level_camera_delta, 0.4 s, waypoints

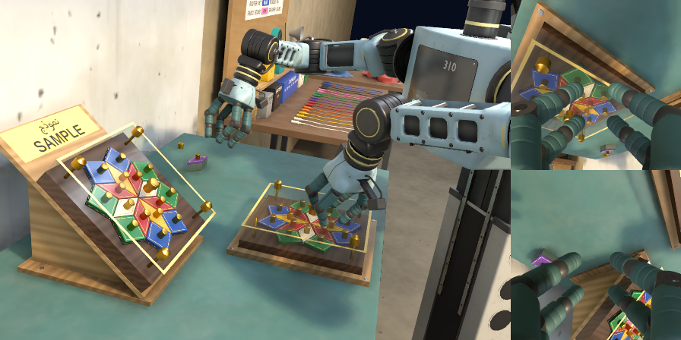R -42 353 1111, -31 91 -29, 68 0 -74, 25, tips 19 -21 131, 19 20 131, -19 20 131, -19 -21 131. L 174 381 830, -16 91 39, -92 0 -39, 22, tips 19 19 131, 19 -19 131, -19 -19 131, -19 19 131. Base. Camera 522, 4 36 93, 99 -10 0

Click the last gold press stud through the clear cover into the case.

R437529659500540500501t500499500i500501500m500501500r500499500 L471481437500440500499t500500500i500500500m500500500r500500500 B500500500
